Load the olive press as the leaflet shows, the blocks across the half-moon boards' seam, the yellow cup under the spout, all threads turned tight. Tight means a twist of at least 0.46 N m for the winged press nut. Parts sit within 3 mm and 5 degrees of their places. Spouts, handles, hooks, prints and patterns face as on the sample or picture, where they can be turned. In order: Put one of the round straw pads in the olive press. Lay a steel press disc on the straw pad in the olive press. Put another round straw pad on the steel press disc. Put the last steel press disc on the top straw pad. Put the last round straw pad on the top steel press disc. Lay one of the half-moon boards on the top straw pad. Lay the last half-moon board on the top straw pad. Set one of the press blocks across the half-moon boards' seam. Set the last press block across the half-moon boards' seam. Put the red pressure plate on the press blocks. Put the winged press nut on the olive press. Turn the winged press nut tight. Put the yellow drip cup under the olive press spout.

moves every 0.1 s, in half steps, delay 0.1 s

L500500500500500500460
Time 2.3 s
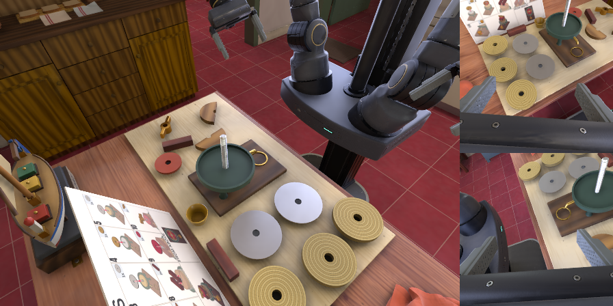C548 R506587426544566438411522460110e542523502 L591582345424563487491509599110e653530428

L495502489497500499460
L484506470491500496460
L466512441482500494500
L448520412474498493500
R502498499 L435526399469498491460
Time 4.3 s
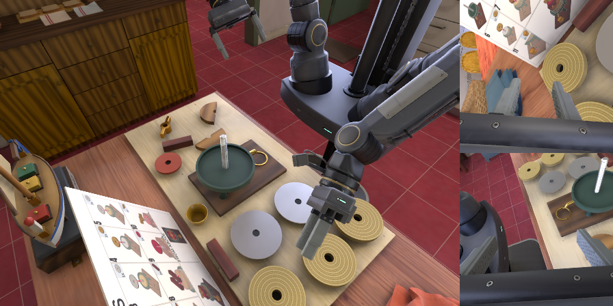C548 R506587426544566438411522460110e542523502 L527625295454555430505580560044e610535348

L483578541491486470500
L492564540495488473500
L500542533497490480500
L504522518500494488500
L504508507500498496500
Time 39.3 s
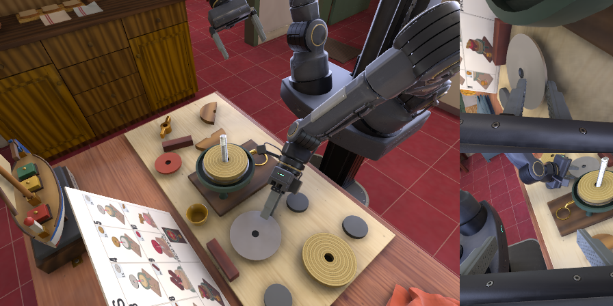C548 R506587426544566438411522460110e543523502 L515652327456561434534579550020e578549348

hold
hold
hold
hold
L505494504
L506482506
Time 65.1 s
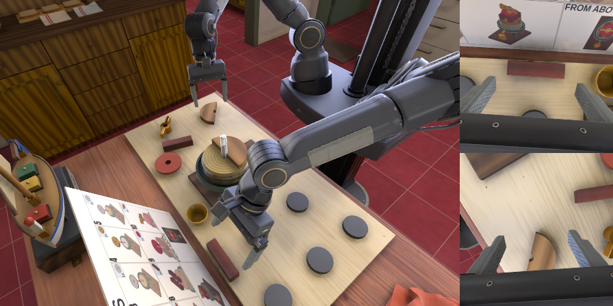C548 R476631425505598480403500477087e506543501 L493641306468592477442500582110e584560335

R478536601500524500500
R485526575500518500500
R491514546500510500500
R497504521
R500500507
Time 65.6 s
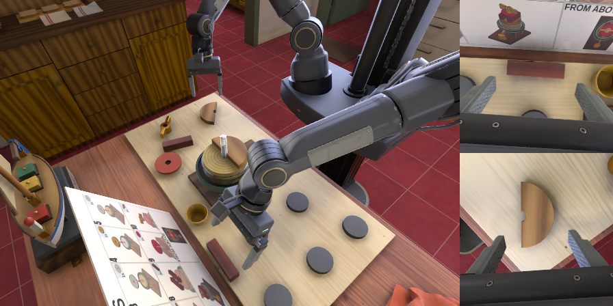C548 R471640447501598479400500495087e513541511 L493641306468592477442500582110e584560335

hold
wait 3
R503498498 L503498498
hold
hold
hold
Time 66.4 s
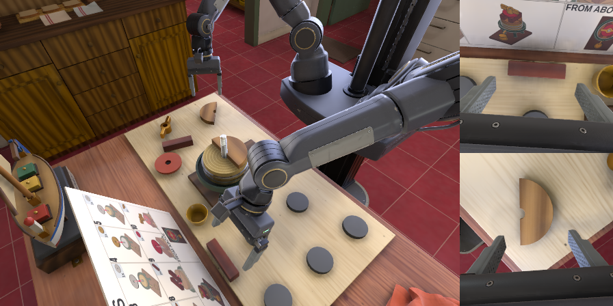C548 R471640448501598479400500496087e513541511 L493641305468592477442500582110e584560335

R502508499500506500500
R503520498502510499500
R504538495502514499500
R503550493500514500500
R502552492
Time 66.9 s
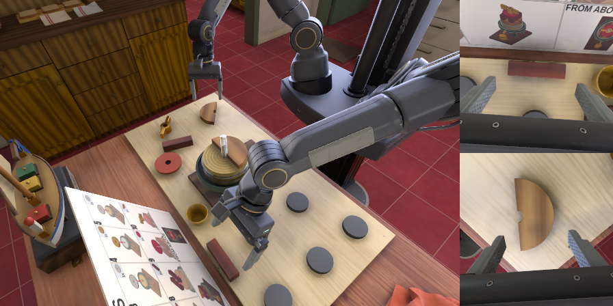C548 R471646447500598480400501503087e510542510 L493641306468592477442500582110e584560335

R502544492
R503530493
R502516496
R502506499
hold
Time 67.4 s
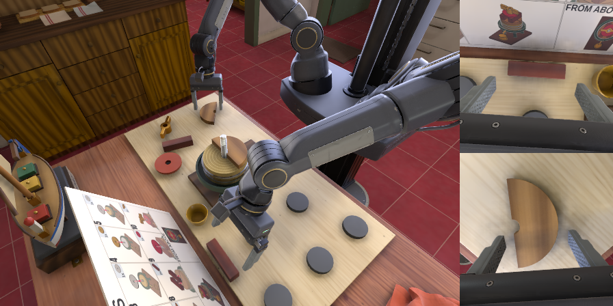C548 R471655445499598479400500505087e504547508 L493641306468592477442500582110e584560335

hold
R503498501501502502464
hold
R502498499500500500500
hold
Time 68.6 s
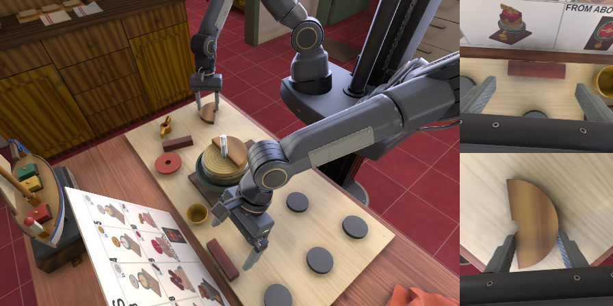C548 R471655445499598480400500506058e504547508 L493641306468592477442500582110e584560335

R500472500e496474498 Le491486496
R503466501e497470499 Le490484495
R503464501e497466499 Le490482495
R503462501e497466499 Le490484495
R500466500e497468499 Le490484495
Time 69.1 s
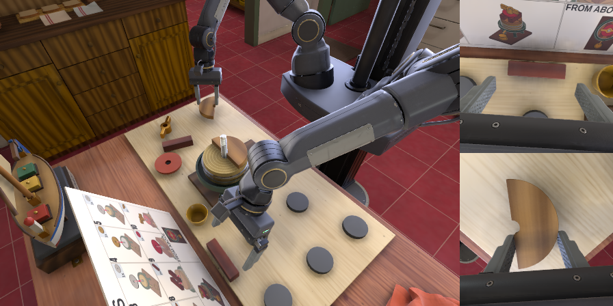C548 R471648445499598480400500506058e504539507 L493641306468592477442500582110e582556334

R500472500e497474499 L501498502e491488496
R502478499e497482499 Le493492497
R503488501e499492498
hold
hold
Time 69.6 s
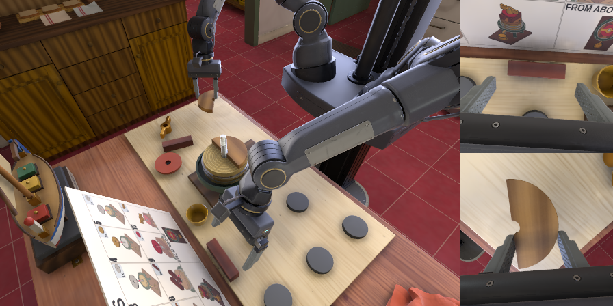C548 R471641445499598480400500506058e504533507 L493641306468592477442500582110e581552333

hold
R503488501
R502478496498498501500
R499466484500496500500
R498458466501492497500
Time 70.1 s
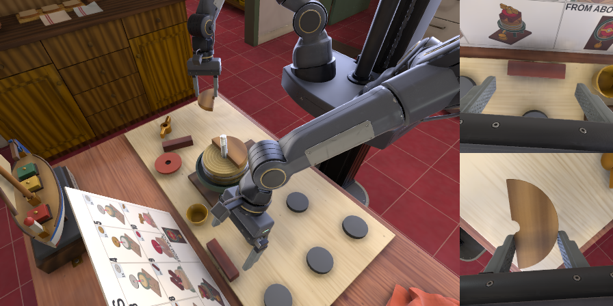C548 R471639444499598479400500505058e505532508 L493641306468592477442500582110e581552333

R494456433501484497500
R491458406501478494500
R488462390501476494500
R488464378501474494500
R489466380501474494500
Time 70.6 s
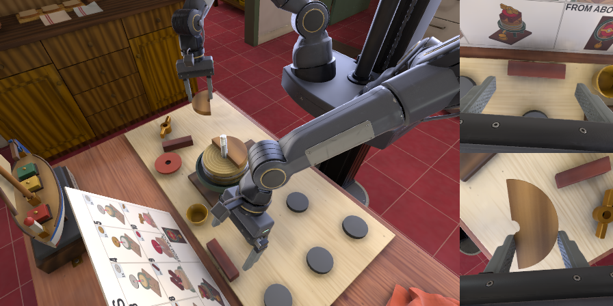C548 R468628422507598481401505488058e499536498 L493641306468592477442500582110e581552333

R489464377501472494500
R488466378501472494500
R488466378501474494500
R491468380501474494500
R500474387501476494500
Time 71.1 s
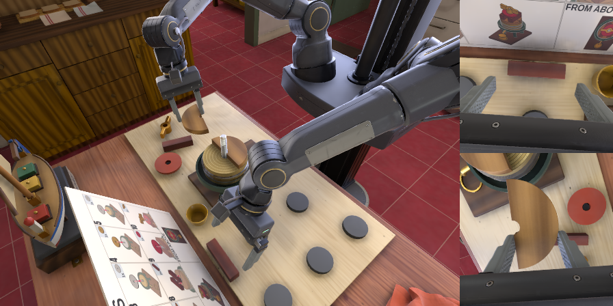C548 R465619389517598486408511463058e489549471 L493641306468592477442500582110e581552333

R518486397501476494500
R534496403501478497500
R544504416501480497500
R546506426500482496500
R535506447501486497500
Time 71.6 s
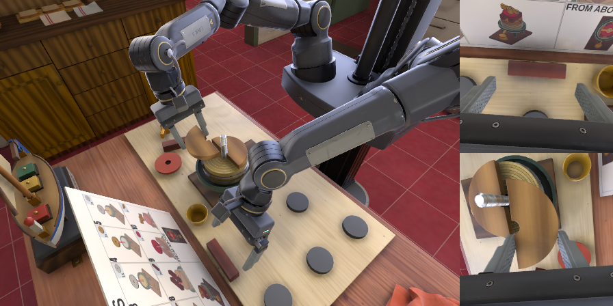C548 R472618363524597493418517445058e494561439 L493641305468592477442500582110e581552333

R523504469502492499500
R511500488500496500500
hold
hold
hold
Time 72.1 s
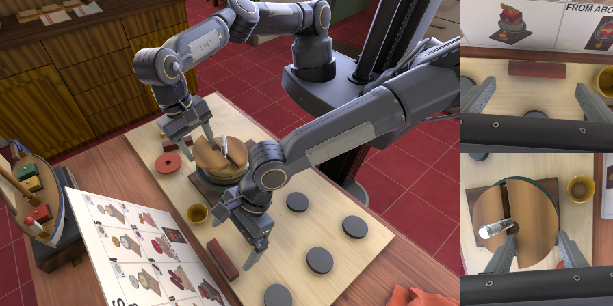C548 R476619356526597495422517440058e501567428 L493641305468592477442500582110e581552333

hold
hold
R501498506
R503498508
hold
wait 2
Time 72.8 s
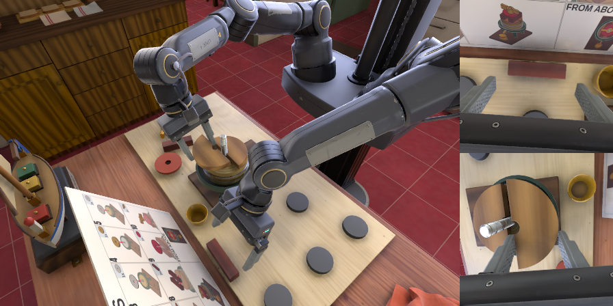C548 R476619357526596495422517440058e500566429 L493641305468592477442500582110e581552333

R503502505 L497506499
R507506507 L493518497
R514512510503500501500 L488534496
R518516514 L484546493500498500500
R518518514503500501500 L483548492
R515514512 L486540492
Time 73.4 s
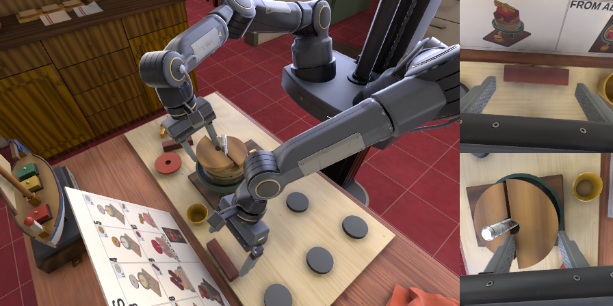C548 R478621358525597496422518440058e498565432 L491648304468592477442500581110e578558332

R511510507 L491526494
R508506505 L496514498
R505502504 L498504501
hold
L501498502
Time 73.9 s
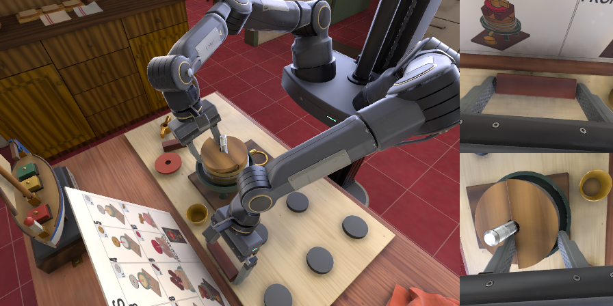C548 R481624360525597496421518441058e496564435 L488655302468592477441500581110e574564332

R502500503503500501515 L501498502500500500479
hold
hold
R502500503500500500500
hold
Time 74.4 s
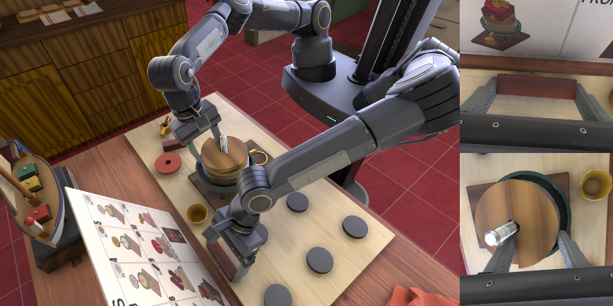C548 R481624360525597497421518441066e496564434 L488655302468592477441500581099e574564332

hold
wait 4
L500498504
hold
hold
hold
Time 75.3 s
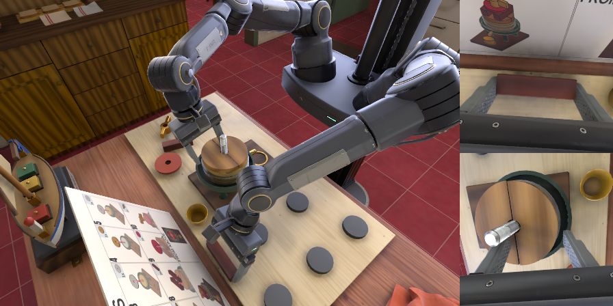C548 R481624360525597497421518441073e496564435 L488655303468592477442500581099e574564332

R499494503 L501492502
R498490504 L502482503
R496482505 L503464508500506500500
R494476509 L501448513500514500500
R490468514 L503438527500526500500
R483462518499504503478 L504428540500540500500
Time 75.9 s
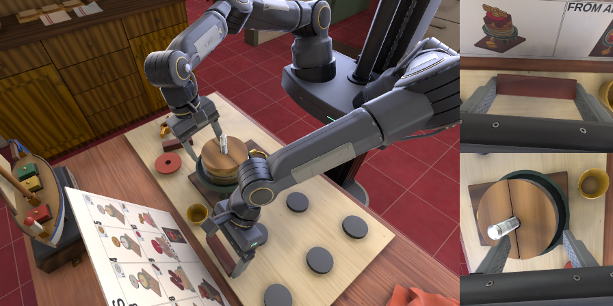C548 R479621360525597497421518441073e497563435 L488649304467592479446500584099e577560332

R479460527498514504500e495470526 L506424548500550500500
R478466540498526504500e486460549 L505424553500554500500
R476478553496542505500 L505422558500558500500
R478490559495552508500 L506424560500558500500
R479496560494558509500 L507422557500560500500
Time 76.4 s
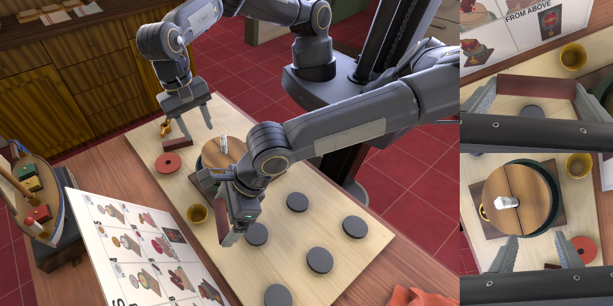C548 R474612368520597491411515456051e494554446 L489629316461592495488500599099e586552330

R480498562494558509500 L508424559500560500500
R480500562494558509500 L510438562502558499500
R479500560494558509500 L510454569502558499500
R480510555494560509500 L512476580500558500500
R484522546494558509500 L513496586500556500500
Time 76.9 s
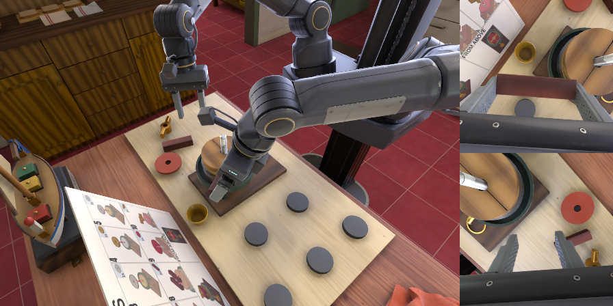C548 R467612385503598478400505508051e494540469 L491612333465592516542500591099e590551329

R486536537494558509500 L512508584500554500500
R485548533494560509500 L513510577500548500500
R489556528494560509500e519480486 L511508555500534500500
R489558528494560509500e521482473 L508504535503520501500
R491556527494558509500 L505500516503510501500
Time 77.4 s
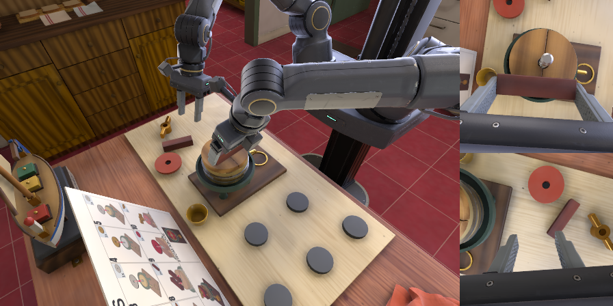C548 R463623394483596476420500559051e499532474 L494613353475592529577500564099e587553329

R491556527495558508500
R491552527495554508500
R491546524495548508500
R496532519496536505500
R497518511498524504500
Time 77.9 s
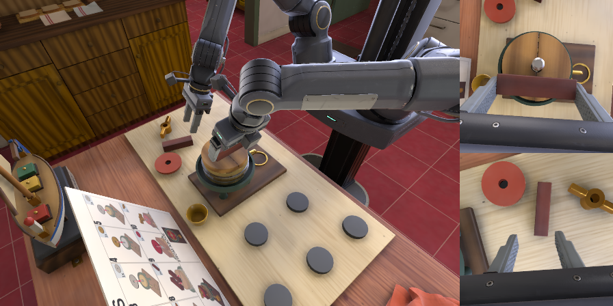C548 R460638401466593485458500591051e504530463 L494613354476592532580500560099e586554329

R499508506
R502502503
hold
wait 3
R502500499
hold
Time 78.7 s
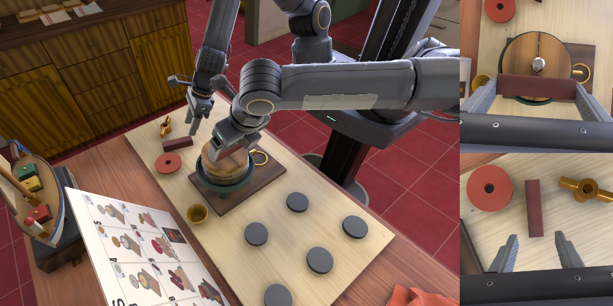C548 R459641402463592488468500595051e505530459 L494613354476592532580500560099e586554329

hold
hold
R497508499 L502504503
R492520498500502500500 L500510504e495498503
R485536495 L499522503497498499500e492502503
R480546494 L498526504e493510500
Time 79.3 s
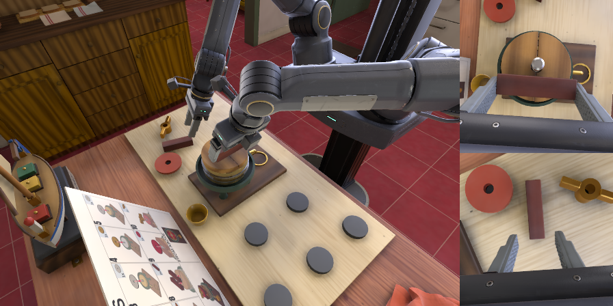C548 R459643402463592488468500595051e504532458 L494614355476592532580500560099e586554329

R480548494 L500528504e493514497
R482542494 L500522504
R489530497498500501500 L502512503
R496516500 L503506501
R498504501
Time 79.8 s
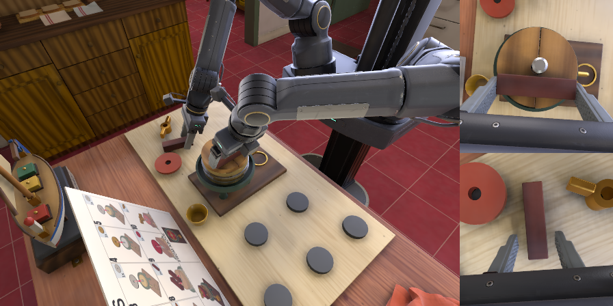C548 R454655400463592488469500595051e499540452 L493621355476592530579500561099e585556329

R500500500 L501498502
hold
R503498501500500500465 L501498502500500500511
hold
hold
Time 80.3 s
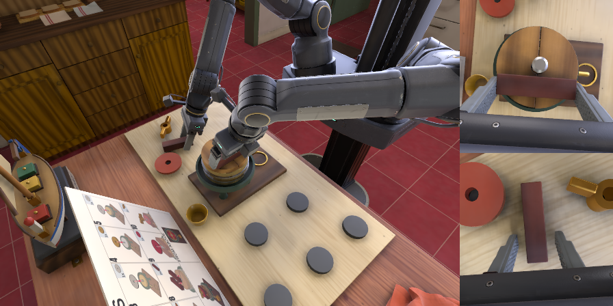C548 R453655400463592488469500595051e499541452 L494621355476592530579500561099e585556329

hold
hold
hold
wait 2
R501490502 L504490500
R503478501 L507482496
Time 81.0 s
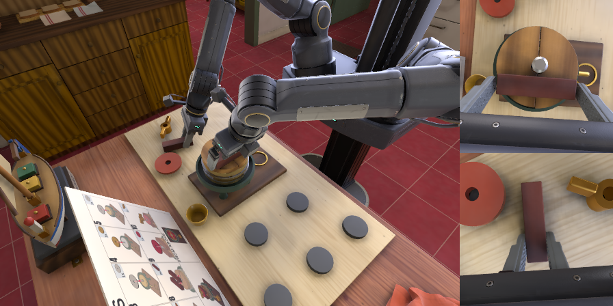C548 R453655400463592488469500595025e499541452 L494621355476592530579500561110e585557329

R508456495500498500500 L510468486
R516436488500494500500 L513460475500498500478
R530416477500490500500 L515468455500492500500
R543400466500486500500 L514484432500486500500
R551394461500484500500 L513506412500480500500
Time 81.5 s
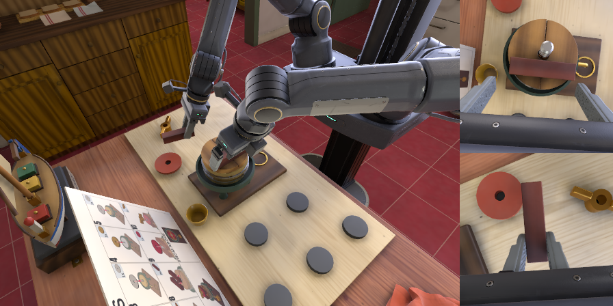C548 R458639396464592485464500593025e502534457 L496614347475592529577500564110e589554328

R553392457500482500500 L511520392500474500500
R557398455500482500500 L511528385500472500500
R558410452500484500500 L511530385500472500500
R564440448500484500500 L511530385497470499500
R571470444500484500500 L511532385497470499500
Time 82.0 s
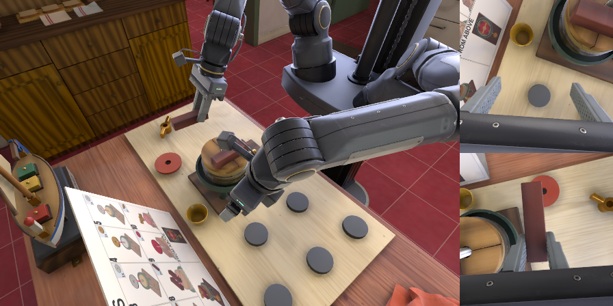C548 R472613384466592480449500586025e511524463 L499620318469592524559499580089e593559324

R572494441500486500500 L511528392497472499500
R567508444500488500500 L509524405500476500500
R551510461500490500500 L505516433500484500500
R533506477497494499500 L503510460497490499500
R516502492 L501502487
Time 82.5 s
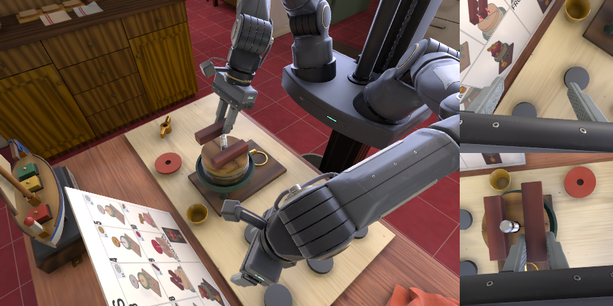C548 R489613370469592477440500580025e514524455 L501627293466592517541499591088e590568322

R506500501
R499498503 L501498502
hold
hold
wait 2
R500498504
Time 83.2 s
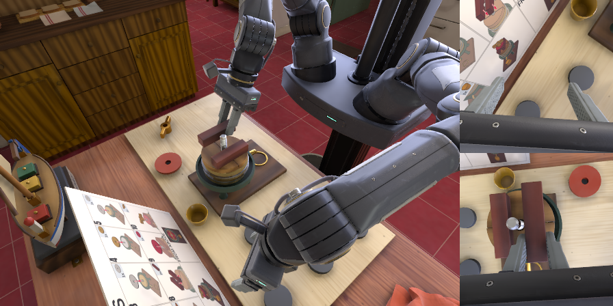C548 R490613369469592476440501580025e515524454 L501627292466593515540500592088e590568322

hold
R499498503
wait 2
R501504502
R501510502
R503520501501498502500
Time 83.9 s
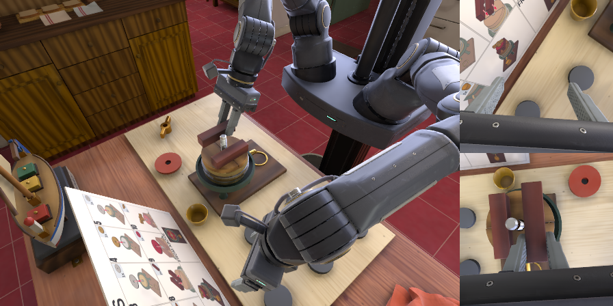C548 R490614369469592476440501580025e514524454 L501627292466593515540500592088e590568322

R503528501
R503528501e499508479
R503522501e501508483
R503512501e500506488
R501506502500500500511
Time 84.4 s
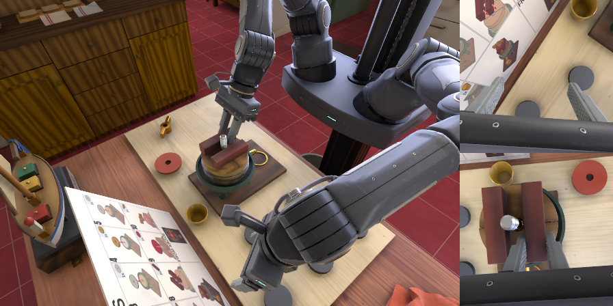C548 R490621369469592476439500579025e514526450 L501627292466593515540500592088e590568322

hold
hold
hold
hold
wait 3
R503492505
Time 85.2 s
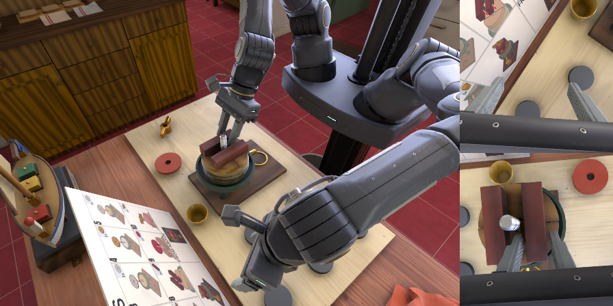C548 R490621369469592476439500579036e514526450 L501627292466593515540500592088e590568322

R507482507
R507464512
R503450517498498501540
R483440522497494502540
R457440525495490503540
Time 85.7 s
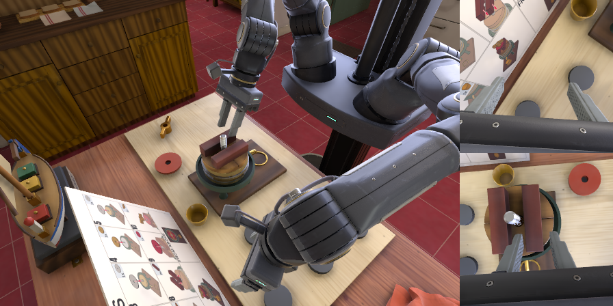C548 R491613371468592475438500578036e516523454 L501627292466593515540500592088e590568322

R425442528492484505540 L499498503500498500500
R409456528492480505540
R408484527491478508540
R420522524491478508540
R432560519491478508534
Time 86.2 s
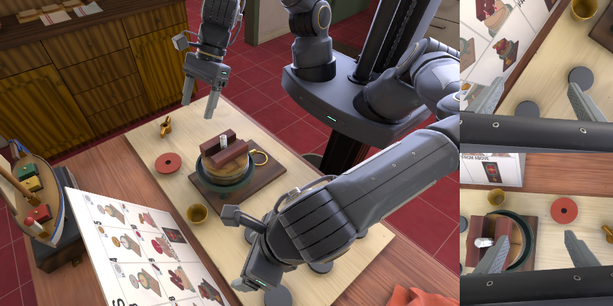C548 R470604378469588463426502567084e511523468 L501627292466593515540500592088e590568322

R440586516489478509500
R441602518489476509500
R444600516491478508500
R448596516491480508500
R455586514490482506500
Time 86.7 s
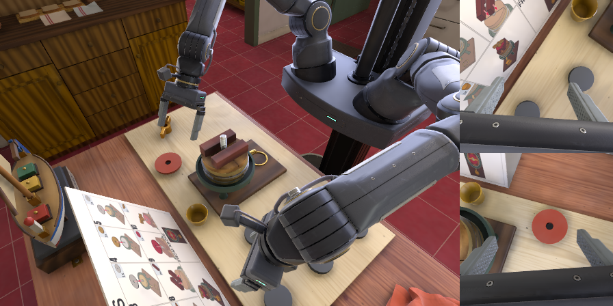C548 R453628382472582450413501550110e497536473 L501627292466593515540500592088e590568322

R467560511493486504500
R479538508495492503500
R492516503498496504500
hold
hold
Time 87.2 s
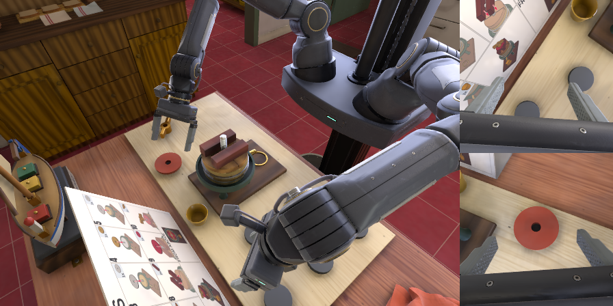C548 R447640383474578444409500542110e487550477 L501627292466593515540500592088e590568322

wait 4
R503498501
hold
hold
hold
R500506496
R495516489
R492530479501500497500
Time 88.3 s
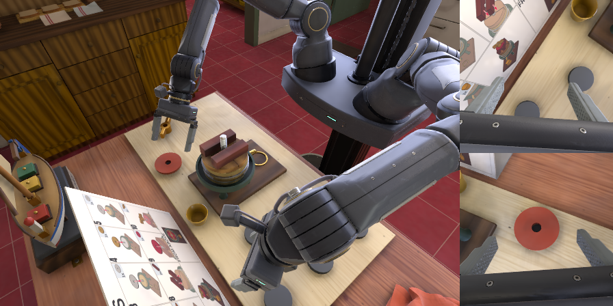C548 R447641383474578444409500542110e487550476 L501627292466593515540500592088e590568322

R490540473
R488540472500500500500
R490532476
R494524483
R497514492
